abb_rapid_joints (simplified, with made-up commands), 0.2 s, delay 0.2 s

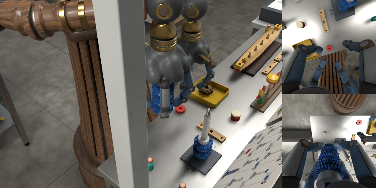R joints 38 50 -89 102 51 -99 -8, 614 -86 275, -1 0 -100, 38 92 -1, 51, tips 0 -33 176, 34 1 176, 0 37 177, -37 1 177. L joints -75 74 132 113 -55 -61 85, 461 100 160, 0 0 -100, 75 -66 0, 77, tips 0 72 179, 42 0 178, 0 -25 179, -42 0 179. Torso joints 652. Base. Camera 1134 -376 832, -68 30 -66, 43 90 -3
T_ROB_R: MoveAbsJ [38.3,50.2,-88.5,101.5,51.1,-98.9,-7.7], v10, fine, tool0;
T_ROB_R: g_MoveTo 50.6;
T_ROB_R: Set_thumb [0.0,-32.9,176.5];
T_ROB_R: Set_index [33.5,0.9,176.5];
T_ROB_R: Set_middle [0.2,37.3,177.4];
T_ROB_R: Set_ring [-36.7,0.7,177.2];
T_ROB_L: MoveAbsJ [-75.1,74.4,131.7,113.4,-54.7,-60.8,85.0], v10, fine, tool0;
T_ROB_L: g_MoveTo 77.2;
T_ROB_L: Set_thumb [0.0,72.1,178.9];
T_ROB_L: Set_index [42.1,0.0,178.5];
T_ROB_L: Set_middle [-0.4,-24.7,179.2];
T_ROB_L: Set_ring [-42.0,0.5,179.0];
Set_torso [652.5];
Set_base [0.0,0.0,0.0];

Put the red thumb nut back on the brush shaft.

T_ROB_R: MoveAbsJ [25.8,51.4,-83.8,92.9,51.4,-96.6,-4.8], v300, fine, tool0;
T_ROB_R: g_MoveTo 35.9;
T_ROB_R: Set_thumb [-2.0,-13.8,166.5];
T_ROB_R: Set_index [4.5,5.9,160.5];
T_ROB_R: Set_middle [-5.8,-5.9,150.4];
T_ROB_R: Set_ring [7.3,9.5,149.2];
T_ROB_L: MoveAbsJ [-73.7,74.9,137.0,111.8,-52.5,-55.6,96.4], v150, fine, tool0;
T_ROB_L: g_MoveTo 77.3;
T_ROB_L: Set_thumb [0.0,72.4,178.5];
T_ROB_L: Set_index [42.2,0.0,178.4];
T_ROB_L: Set_middle [-0.4,-25.3,179.4];
T_ROB_L: Set_ring [-41.7,0.5,178.8];
